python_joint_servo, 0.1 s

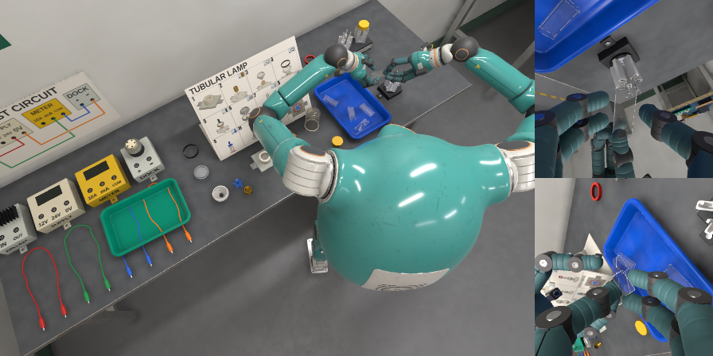R joints 53 57 -37 109 -91 58 -24, 487 -86 175, 24 70 -67, -16 -65 -74, 1, tips 0 -10 146, 12 12 147, -12 5 145. L joints 56 34 -36 105 -114 68 56, 496 -35 166, 27 -69 -68, 94 4 33, 28, tips 0 23 145, 12 -22 146, -12 -22 147. Torso joints 479. Base. Camera -281 307 1074, 39 4 -92, -1 -100 -5
right.servo_j([0.925, 0.997, -0.640, 1.909, -1.590, 1.019, -0.425])
right.gripper.move(0.001)
right.move_thumb(0.000, -0.010, 0.146)
right.move_index(0.012, 0.012, 0.147)
right.move_middle(-0.012, 0.005, 0.145)
left.servo_j([0.985, 0.588, -0.632, 1.831, -1.990, 1.179, 0.974])
left.gripper.move(0.028)
left.move_thumb(0.000, 0.023, 0.145)
left.move_index(0.012, -0.022, 0.146)
left.move_middle(-0.012, -0.022, 0.147)
torso.move(0.479)
base.move(0.000, 0.000, 0.000)

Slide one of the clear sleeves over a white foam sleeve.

right.servo_j([0.974, 1.024, -0.643, 1.904, -1.566, 1.087, -0.428])
right.gripper.move(0.000)
right.move_thumb(0.000, -0.006, 0.144)
right.move_index(0.012, 0.005, 0.145)
right.move_middle(-0.012, 0.006, 0.145)
left.servo_j([1.038, 0.613, -0.660, 1.848, -1.963, 1.258, 0.949])
left.gripper.move(0.031)
left.move_thumb(0.000, 0.025, 0.145)
left.move_index(0.012, -0.024, 0.146)
left.move_middle(-0.012, -0.024, 0.147)
